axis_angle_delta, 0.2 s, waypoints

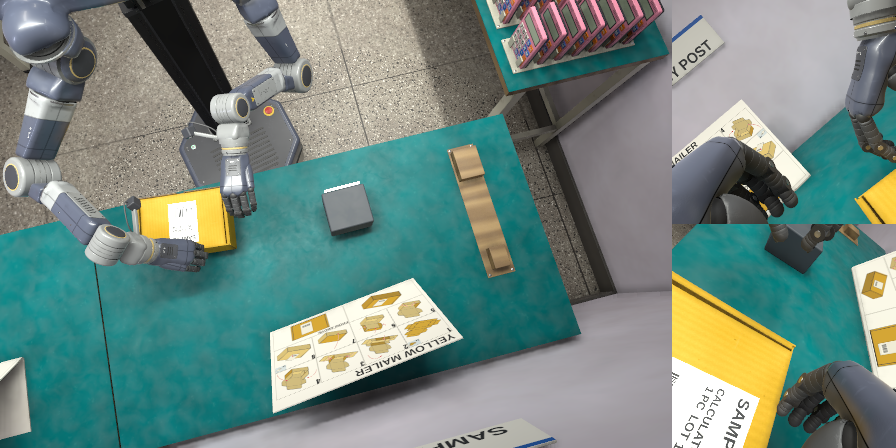R 509 -226 868, -6 -13 -99, 47 87 -14, 47, tips 16 16 125, 20 79 126, 4 77 125, -12 78 122, -27 80 110. L 487 -46 947, 43 -19 -88, -80 37 -47, 16, tips 15 -31 124, 21 -62 125, 4 -63 126, -13 -63 122, -27 -65 110. Base. Camera 813 63 1937, -17 9 -98, 46 89 0

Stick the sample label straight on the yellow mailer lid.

right position: -2.8 0.6 -0.2; rotation: 0.01 0.91 0.42 0.4; gripper: 4.6; thumb: 0.0 0.0 0.0; index: 0.1 -0.1 -0.1; middle: 0.1 0.0 0.0; ring: 0.0 0.0 0.0; little: 0.0 0.0 0.0
left position: 0.0 0.0 0.0; thumb: 0.0 0.0 -0.1; little: 0.0 0.0 0.0
base: 0.0 0.0 0.0
